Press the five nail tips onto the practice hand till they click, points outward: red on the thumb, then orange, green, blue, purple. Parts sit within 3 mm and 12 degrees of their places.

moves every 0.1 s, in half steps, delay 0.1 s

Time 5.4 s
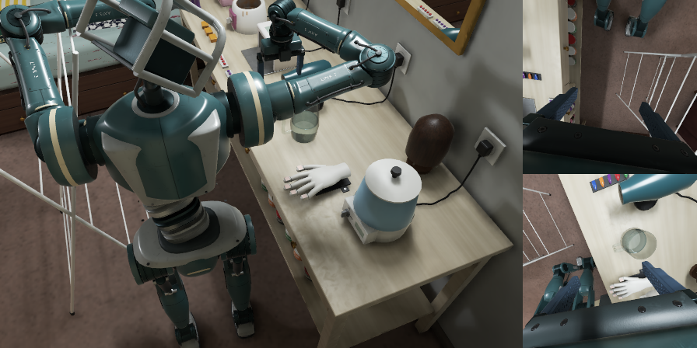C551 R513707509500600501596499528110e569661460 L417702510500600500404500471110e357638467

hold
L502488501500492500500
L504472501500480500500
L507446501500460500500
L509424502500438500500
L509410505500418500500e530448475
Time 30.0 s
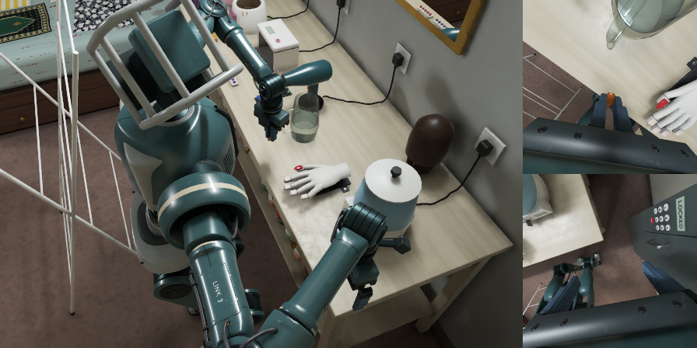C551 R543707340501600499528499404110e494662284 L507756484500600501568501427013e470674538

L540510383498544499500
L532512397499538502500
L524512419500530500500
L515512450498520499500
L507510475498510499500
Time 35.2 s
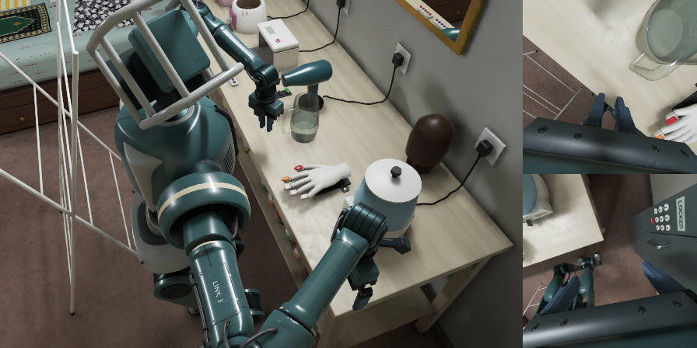C551 R543707340501600500528500404110e494662284 L499757508500600499583500444020e436676544

L470500601502468501500
L474502602502468501500
L477504602503468500500
L482506601501470498500
L487506602500468500500
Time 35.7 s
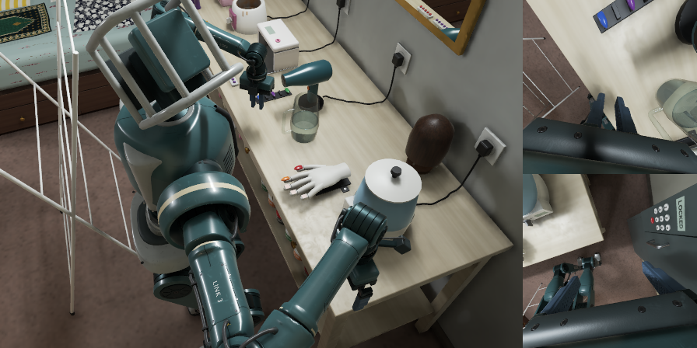C551 R543707340501600500528499404110e494662284 L491757535500600500596500471020e421677542

L494508603500468500500
L504512603502468501500
L519516600502468501500
L536520593501468498500
Re500502500 L554524580501468498500e586494511
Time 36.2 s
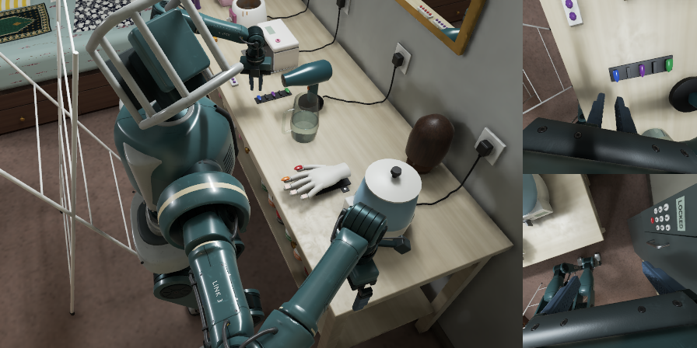C551 R543707340501600500528499404110e494662284 L493760562500600500600500500020e428677544

L571526565502470501500
L588524547503470500500
L592530526500470500500
L584526511500472500500
L567522500500478500500
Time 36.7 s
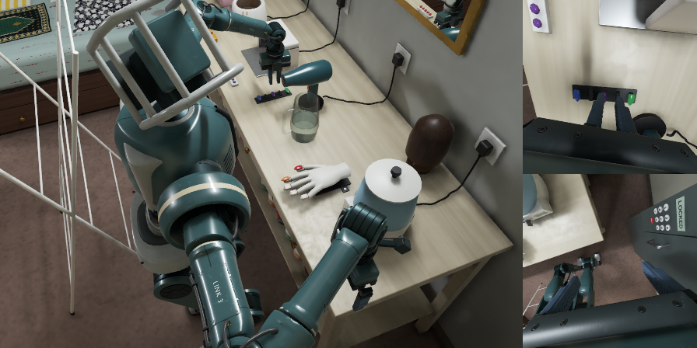C551 R543707340501600500528499404110e494662284 L513767576500600499596501528020e457680542

L542516495501486498500
L522512495
L508506499501498498500
L503502500500498500500
hold
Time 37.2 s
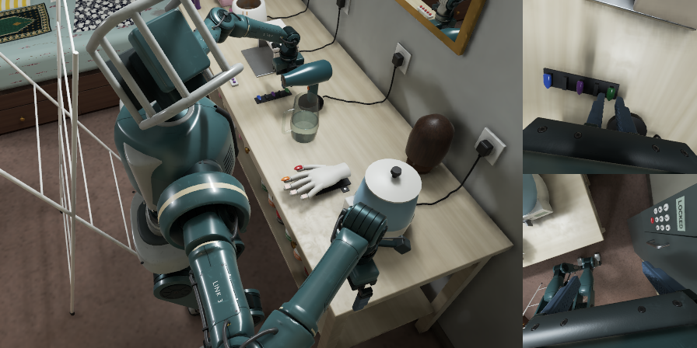C551 R543707340501600500528499404110e494662284 L521770576500600500593500537020e464682540

hold
hold
L500510500
L499520502
L502524501
L502520501
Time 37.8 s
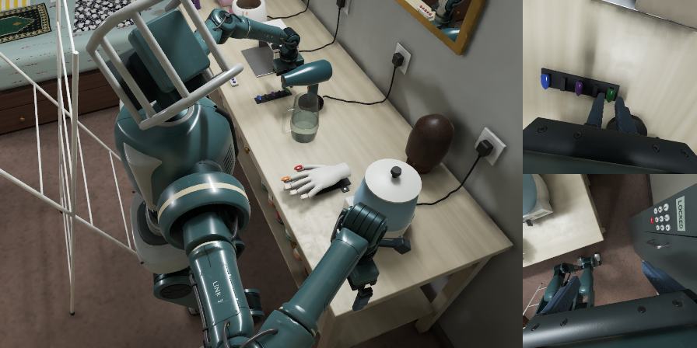C551 R543707340501600500528499404110e494662284 L521773576500600500593500538020e466684540

L500514500
L498508499
hold
L500502500
hold
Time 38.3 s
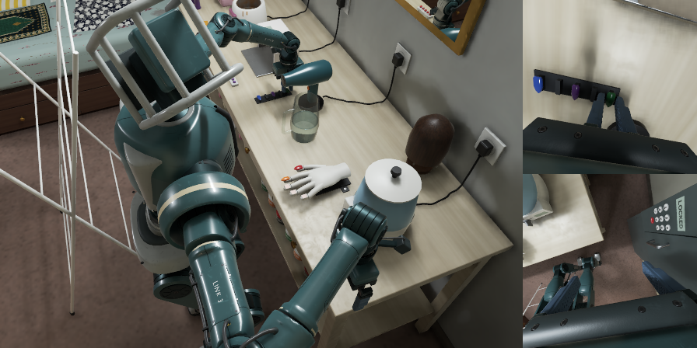C551 R543707340501600500528499404110e494662284 L521775576500600500593500537020e466686539

hold
L500498500500500500480
hold
L500500500
hold
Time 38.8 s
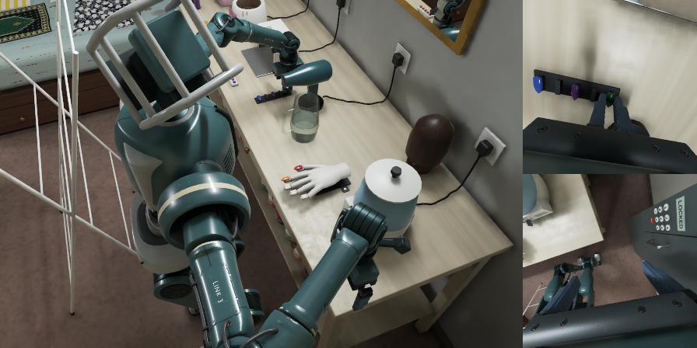C551 R543707340501600500528499404110e494662284 L521775576500600500593500537014e466685539

hold
hold
L500488500
L497476500
L479472501500506500500
L453476498500514500500
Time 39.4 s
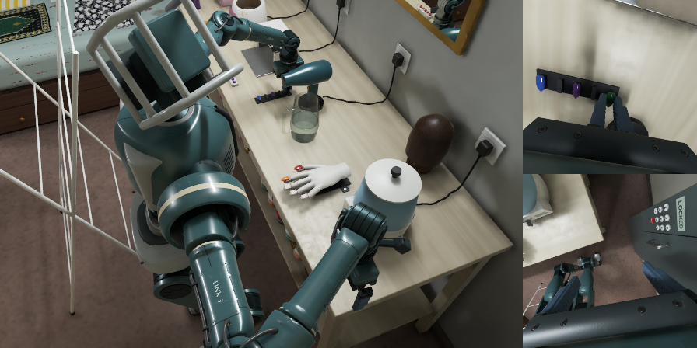C551 R544707340501600500528499404110e494662284 L521772576500600500593500537014e463683541

L418474488500526500500
L392474472500534500500
L388474448500536500500
L400474427499538502500
L424474406499538502500
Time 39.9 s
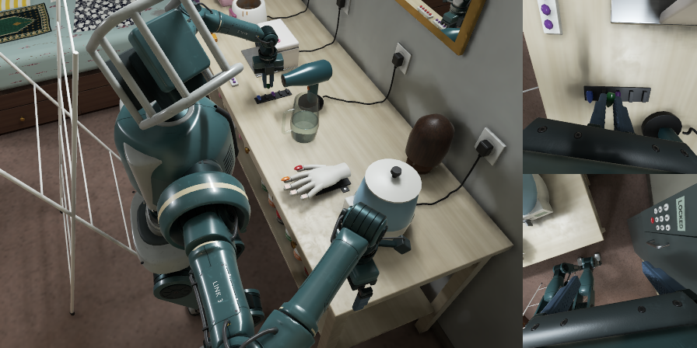C551 R543707340501600500528499404110e494662284 L497766567501600501599499511014e430677544

L447474388499538502500
L471476377499538502500
L492478373499538502500
L506482371499538502500
L519486371499538502500
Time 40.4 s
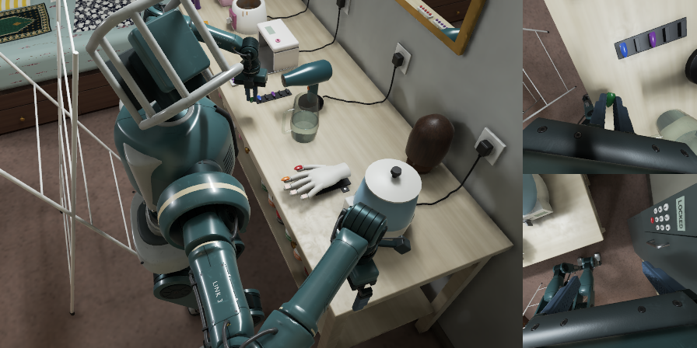C551 R543707340501600500528499404110e494662284 L488759536500600501597500476014e418677542

L526488372499538502500
Re500502500 L533490373500538500500e587490516
L539492375498538499500e612486511
L542492377500538500500e631482503
L544498376499536502500e647488490
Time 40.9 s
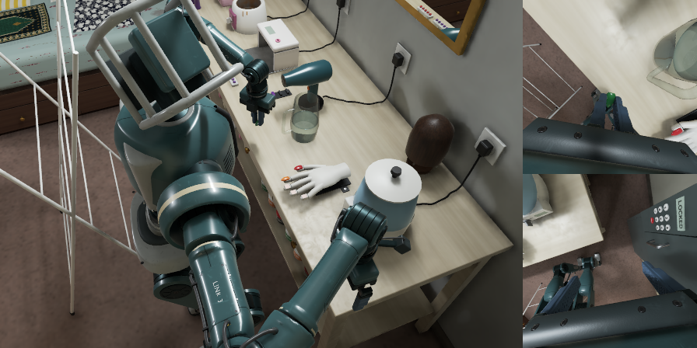C551 R543707340501600499528499404110e494662284 L496756503500600501583500444014e444675544

L545498377497538500500e652490471
L547500378497538500500
L547504378498538499500
L547508378498536499500
L546512383499536502500e622512416
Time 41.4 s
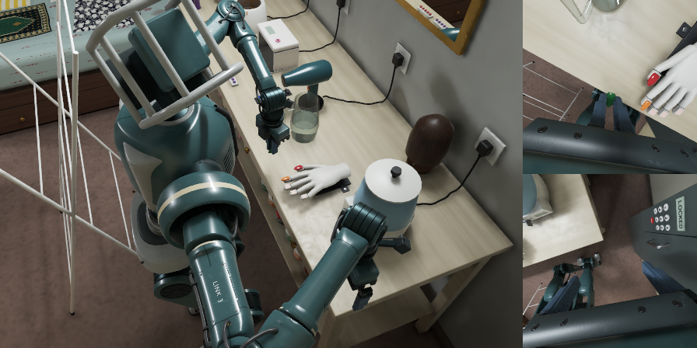C551 R543707340501600499528499404110e494662284 L507756474500600501561501421014e476674535

L539514398499532502500e598512417
L530514419498524499500e568514432
L517512450498516499500
L509510473498508499500
L503506490498504499500
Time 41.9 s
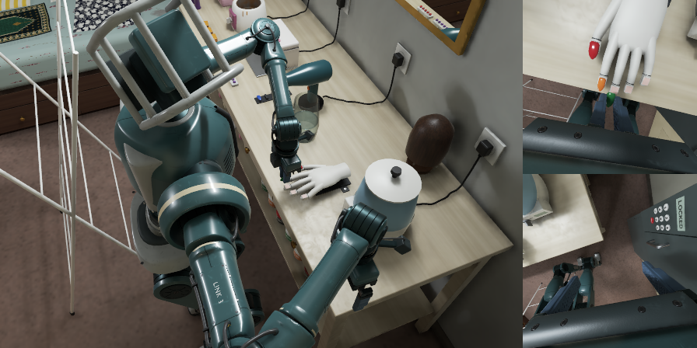C551 R543707340501600500528499404110e494662284 L516760449500600501538501407014e500678516

hold
hold
hold
hold
L502514501
L502528501
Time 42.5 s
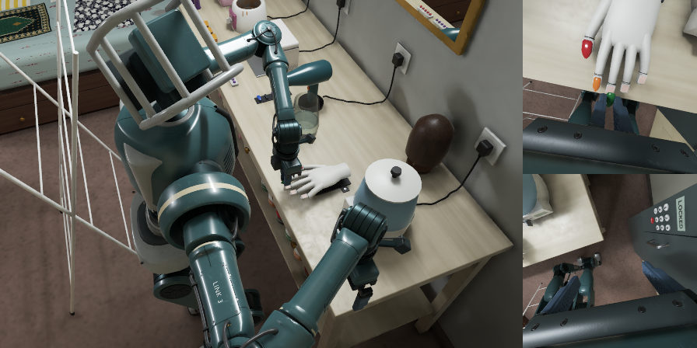C551 R543707340501600500528499404110e494662284 L517761448500600501537500407014e500679516

L500530500
L500524500
L500518500
L500516500
L500518500
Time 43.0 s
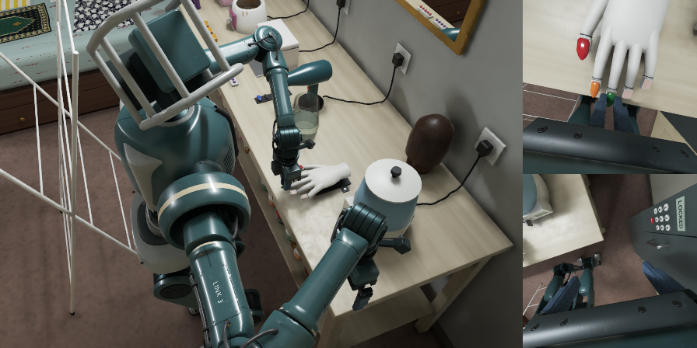C551 R543707340501600500528499404110e494662284 L517767449500600501537501407014e501683515

L500524500
L500526500
L500524500
L500512500
L500500500
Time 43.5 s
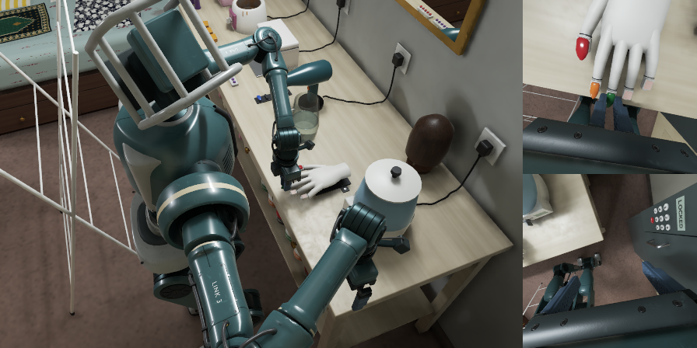C551 R543707340501600500528499404110e494662284 L517767449501600501537501407014e500683515

L500498500
hold
hold
hold
L500498500500500500510
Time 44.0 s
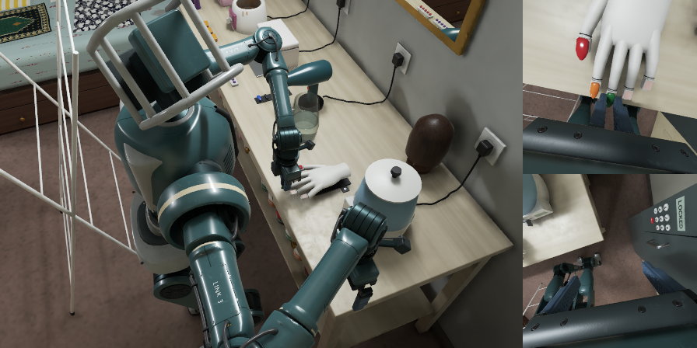C551 R543707340501600500528499404110e494662284 L517767449500600501537501407014e500683515

L500498500500500500506
hold
hold
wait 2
L500488500
L500476503
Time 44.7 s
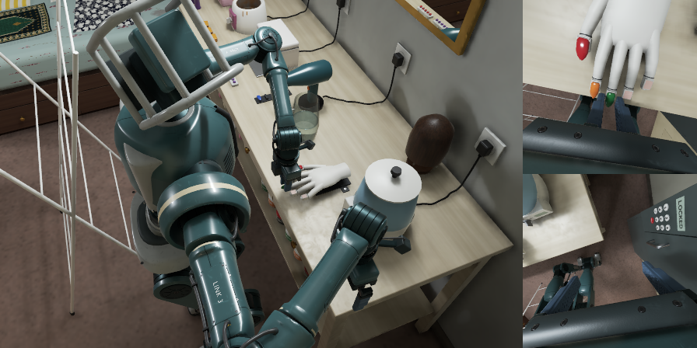C551 R543707340501600500528499404110e494662284 L517767449500600501537501407020e500683515

L495472519500492500500e487474520
L486476543500482500500
L475476575500468500500
L466478603500458500500
L464480618500454500500
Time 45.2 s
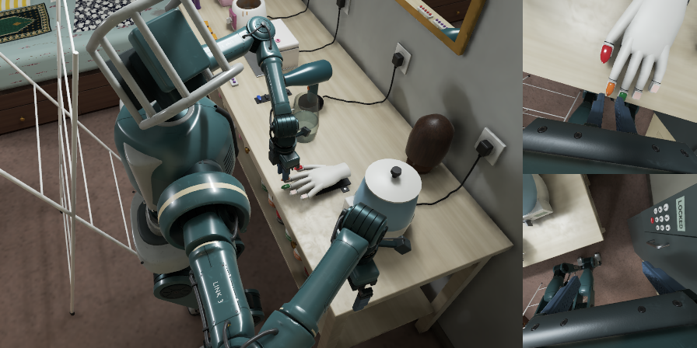C551 R544707340501600500528500404110e494662284 L513760460500600500553500415020e487677528

L463484619502454501500e379484574
L463488619502456501500e370482560
L463492619500456500500
L465496620500454500500
L466498622502454501500
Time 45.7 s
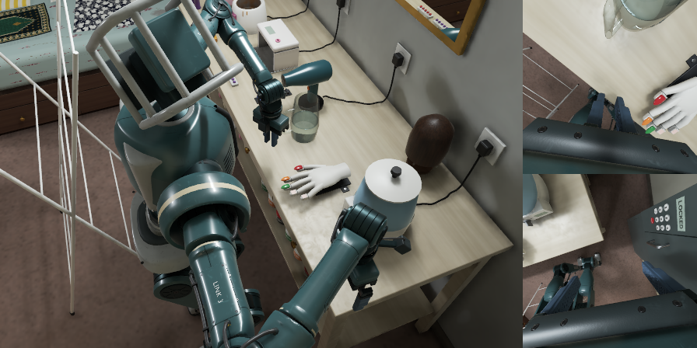C551 R543707340501600500528500404110e494662284 L503756492500600500583499444020e451675544

L469502621502454501500
L469504621502454501500
L471510623502454501500
L473514622500454500500
L477518620500454500500
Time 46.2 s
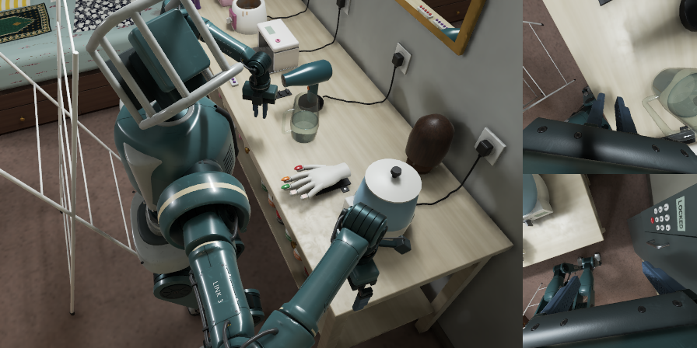C551 R543707340501600500528500404110e494662284 L494758525500600500599500484020e425677543

L482524621503454500500
L490532621503456500500
L498536614500456500500
L509536594500462500500
L516532572503470500500
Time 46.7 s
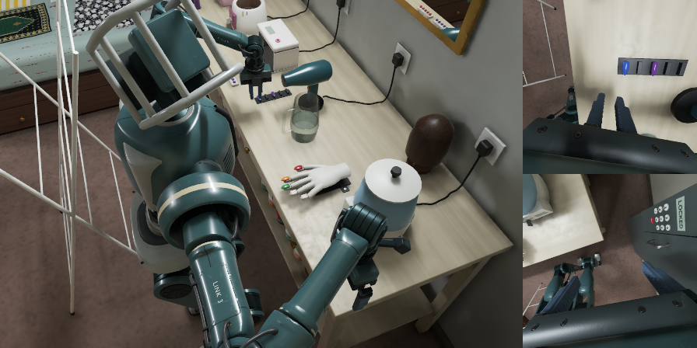C551 R543707340501600500528499404110e494662284 L491765556500600499597500526020e426678543

L515524545503480500500
L508516522500490500500
L505508507500496500500
hold
L500500500
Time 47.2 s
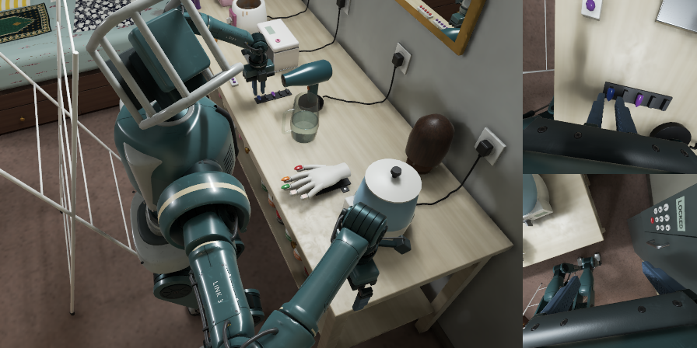C551 R543707340501600500528499404110e494662284 L494770564500600500593500538020e432678544

hold
hold
hold
L500510500
L500522500500502500500
L497526500
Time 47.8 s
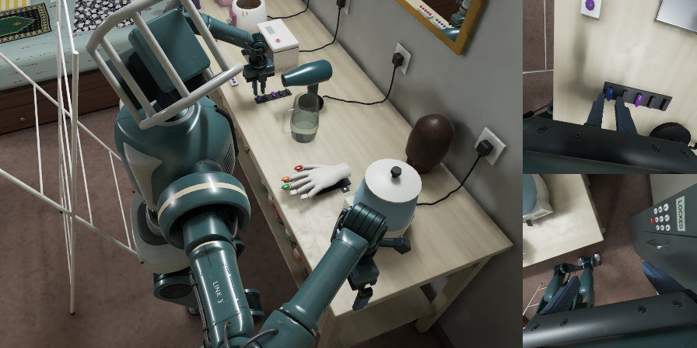C551 R543707340501600500528499404110e494662284 L493772564500600500593500538020e433679544

L500520500
L500514500e509498502
L500508500e509494502
hold
hold
